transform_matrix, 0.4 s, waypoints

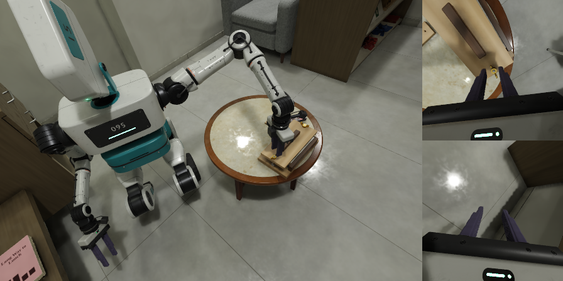R 333 -323 322, 57 0 -82, 71 -49 50, 50. L 329 551 548, 1 0 -100, 99 -11 1, 32. Base. Camera 785 149 1364, -62 16 -77, 41 90 -14
right matrix: 0.404 0.712 0.574 0.333 0.870 -0.493 0.000 -0.323 0.283 0.500 -0.819 0.322; gripper: 0.050
left matrix: 0.106 0.994 0.006 0.329 0.994 -0.106 0.000 0.551 0.000 0.006 -1.000 0.548; gripper: 0.032
base: 0.000 0.000 0.000

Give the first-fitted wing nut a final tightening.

right matrix: 0.403 0.713 0.574 0.333 0.870 -0.493 0.000 -0.323 0.283 0.499 -0.819 0.322
left matrix: -0.216 0.976 -0.002 0.322 0.976 0.216 -0.004 0.591 -0.003 -0.003 -1.000 0.556; gripper: 0.026
